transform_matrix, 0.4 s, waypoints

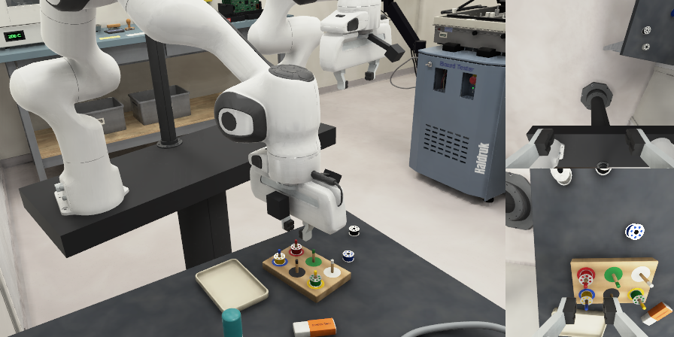R 684 -219 70, 1 0 -100, 100 0 1, 29. L 557 100 256, 0 0 -100, 0 -100 0, 80. Camera 1192 -709 516, -71 56 -42, 64 77 -6
right matrix: 0.001 1.000 0.007 0.684 1.000 -0.001 0.002 -0.219 0.002 0.007 -1.000 0.070; gripper: 0.029
left matrix: 1.000 0.000 0.000 0.557 0.000 -1.000 0.000 0.100 0.000 0.000 -1.000 0.256; gripper: 0.080

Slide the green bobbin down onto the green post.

right matrix: 0.002 1.000 0.004 0.761 1.000 -0.002 0.002 -0.255 0.002 0.004 -1.000 0.066
